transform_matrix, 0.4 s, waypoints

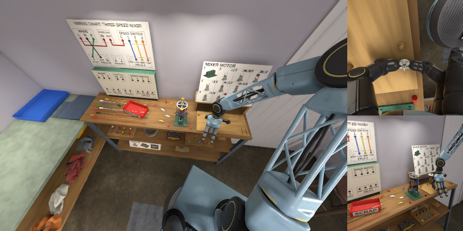R 539 237 6, -1 0 -100, -98 -20 1, 18, tips 0 -23 158, 30 106 172, 0 18 159, -30 106 172. Camera 14 242 805, 50 31 -81, 53 -85 0
matrix: 0.202 -0.979 -0.012 0.539 -0.979 -0.202 -0.001 0.237 -0.002 0.012 -1.000 0.006; gripper: 0.018; thumb: 0.000 -0.023 0.158; index: 0.030 0.106 0.172; middle: 0.000 0.018 0.159; ring: -0.030 0.106 0.172

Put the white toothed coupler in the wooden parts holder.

matrix: 0.194 -0.981 -0.007 0.540 -0.981 -0.194 0.000 0.236 -0.002 0.007 -1.000 0.002; gripper: 0.003; thumb: 0.000 -0.020 0.156; index: 0.030 0.108 0.171; middle: 0.000 0.013 0.157; ring: -0.030 0.108 0.171
